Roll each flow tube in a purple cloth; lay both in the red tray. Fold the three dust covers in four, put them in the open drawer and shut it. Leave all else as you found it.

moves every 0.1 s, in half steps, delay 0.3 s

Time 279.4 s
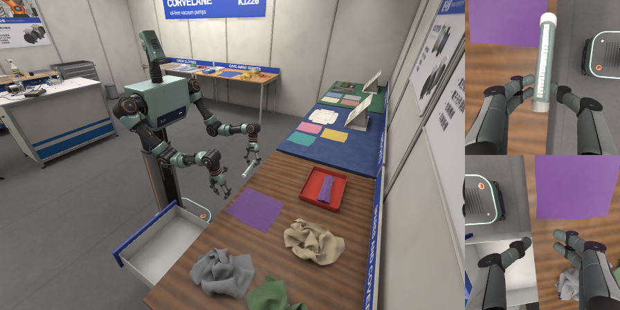C533 R478689450515599502583488445034t500474645i512525646m488525646e403656489 L524697526497594465416517552022t500520645i512481647m488480646e460661590

R507500497 L491494433
R506500500499500503500 L491494433
R506498500 L493494432499498496500
R508500499 L492496435t500486495i500515494m500509497
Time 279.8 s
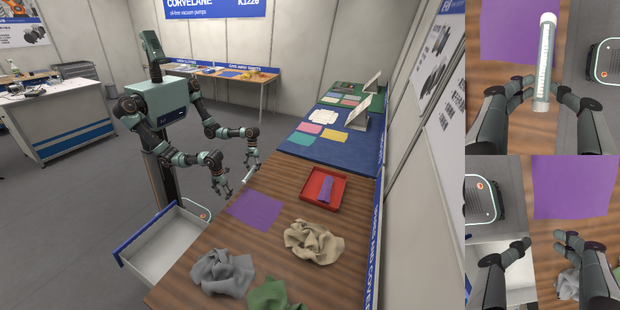C533 R480690450515599501583488445034t500474645i512525646m488525646e405654488 L522697511499593464416519551022t500520645i512481647m488480646e458659577

R507500497 L489496433497498499500
R506498498 L491494437497498497500
L494494462
hold
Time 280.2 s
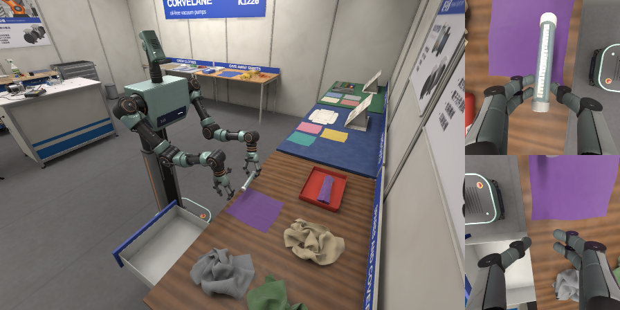C533 R482690449513599500583489445034t500474645i512525646m488525646e407653488 L521697496501593463416520550022t500520645i512481647m488480646e457654565

R499498503498500501500 L499498503
hold
hold
hold
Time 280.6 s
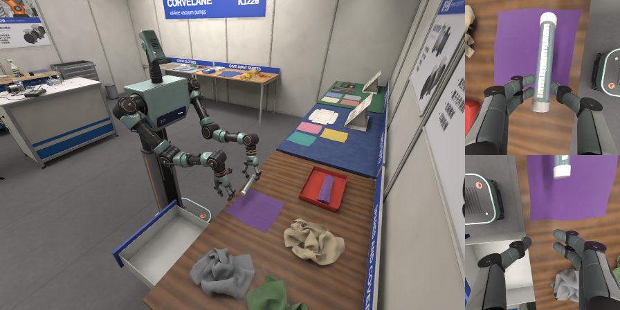C533 R483690448513599500583489445034t500474645i512525646m488525646e408652487 L520696488502593463416522549022t500520645i512481646m488480646e457651560

hold
hold
L499498503
hold
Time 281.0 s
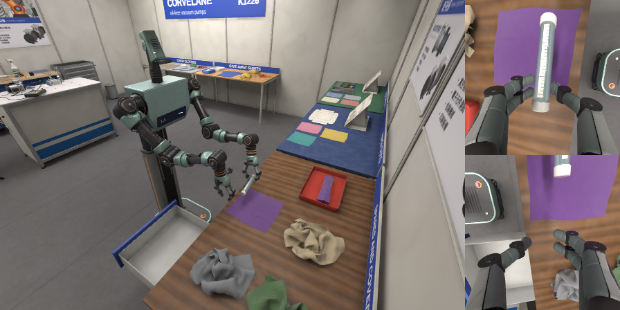C533 R483690449513599500583489445034t500474645i512525646m488525646e408652487 L520696488502593462416522549022t500520645i512481646m488480646e457651560

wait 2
R496502501 L498502501
R496514501e502514495 L498514501e506512498
R498532501e502530495 L499530503e506530498
R499544503e502538495 L499544503e506540500
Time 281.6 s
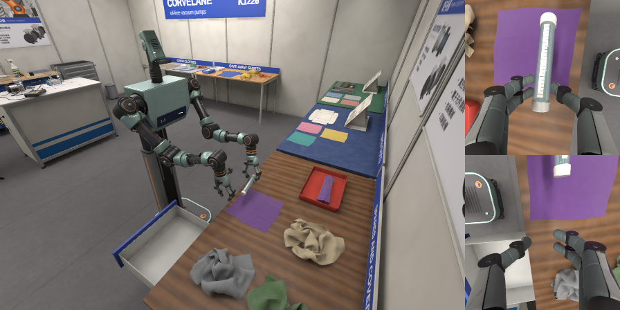C533 R483690449513599500583489445034t500474645i512525646m488525646e408652487 L521696489502593462416522549022t500520645i512481646m488480646e457651560

R501544502e503538497 L498546501e504538500
R499542503e502538495 L496542501e504536499
R496536501e502536495 L496534501e504536499
R496530501e504534494 L498528501500500500500e506534498
